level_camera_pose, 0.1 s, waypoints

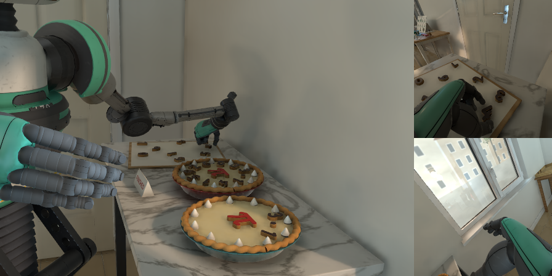R -134 146 446, 63 39 67, 75 -7 -66, 96, tips 15 -12 123, 21 106 124, 4 106 125, -13 107 122, -28 104 102. L 19 441 1548, 15 84 51, 95 1 -30, 21, tips 15 -22 125, 15 -72 125, 7 -44 74, -10 -40 66, -22 -39 60. Base. Camera 473, 1 27 96, 100 -3 0
R466536362563539567575493434096t500500500i500500500m500500500r500500500l500500500 L505610637515584551595501470021t500500500i500500500m500500500r500500500l500500500 B500500500

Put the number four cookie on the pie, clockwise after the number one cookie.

R467537361 L504612637516584552595501469021i500500501l501500501 B499500500
